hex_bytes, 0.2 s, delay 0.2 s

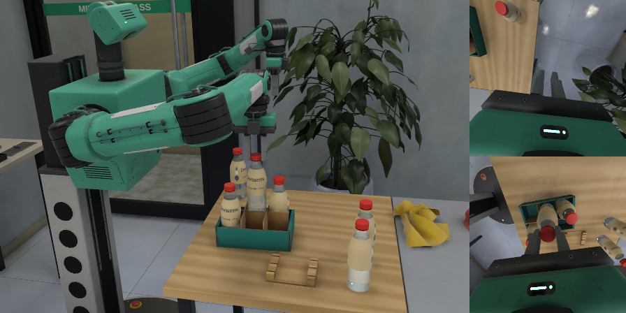R 43 470 1249, 0 100 -1, 98 0 -18, 30. L 128 373 1622, 0 100 0, 22 0 97, 15. Base. Camera 1493, -1 35 94, 100 4 0

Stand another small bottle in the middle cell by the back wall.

7F77FB91F800800800C7A800800800800800800DD7800800800
